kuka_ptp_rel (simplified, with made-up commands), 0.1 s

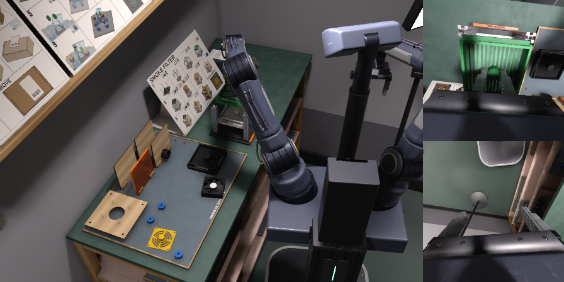R joints -23 10 10 99 -19 83 37, 362 -105 273, 0 0 -100, 0 100 0, 110. L joints 22 13 6 89 -21 73 65, 426 396 199, -1 -1 -100, -97 25 0, 25. Torso joints 524. Base. Camera -1021 200 1345, 70 15 -70, 15 -99 -7

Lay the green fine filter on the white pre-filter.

L: PTP_REL {A1 -0.01, A2 0.18, A3 -0.05, A4 0.14, A5 -0.04, A6 -0.31, A7 0.08}
L: GRIP(0.3)
